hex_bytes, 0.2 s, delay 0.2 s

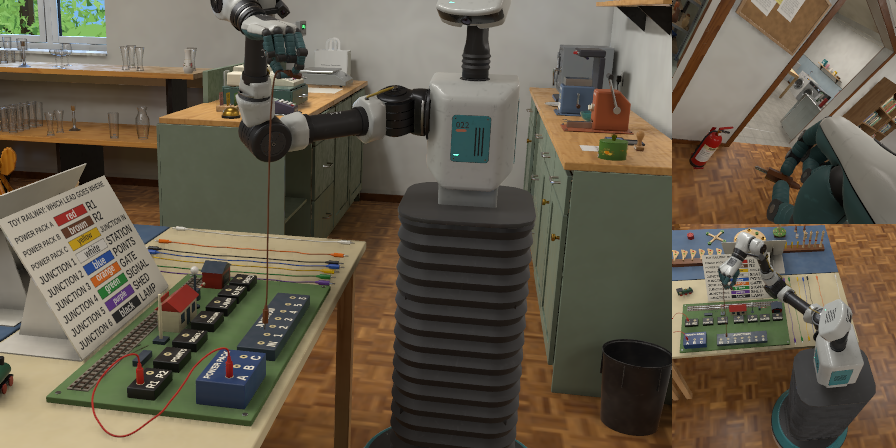R -77 128 1490, 27 92 -30, 60 -40 -70, 1, tips 19 34 107, 19 55 108, 7 46 63, -10 43 56, -22 41 51. Base. Camera 1416, 1 26 96, 100 -2 0

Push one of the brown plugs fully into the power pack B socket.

800800800800800800FE8800800800800800800800800800800800800800800800800800800
